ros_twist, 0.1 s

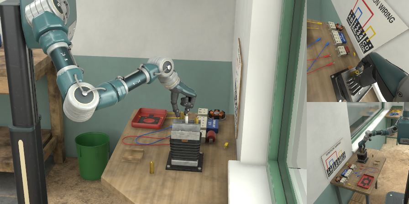R 523 -98 183, 0 -1 -100, 85 53 -1, 9, tips 14 29 124, 16 63 125, 7 44 63, -10 42 57, -22 41 51. Base. Camera 474 -1678 829, -3 93 -36, 100 4 0

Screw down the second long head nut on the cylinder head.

twist: {linear: {x: 0.001, y: 0.003, z: -0.004}, angular: {x: -0.01, y: -0.01, z: 1.85}}
gripper: {position: 0.010}
thumb: {thumb_x: 0.000, thumb_y: 0.000, thumb_z: 0.000}
index: {index_x: 0.000, index_y: 0.000, index_z: 0.000}
middle: {middle_x: 0.000, middle_y: 0.007, middle_z: 0.017}
ring: {ring_x: 0.000, ring_y: -0.023, ring_z: 0.015}
little: {little_x: 0.009, little_y: -0.023, little_z: 0.014}
cmd_vel: {linear: {x: 0.000, y: 0.000}, angular: {z: 0.00}}
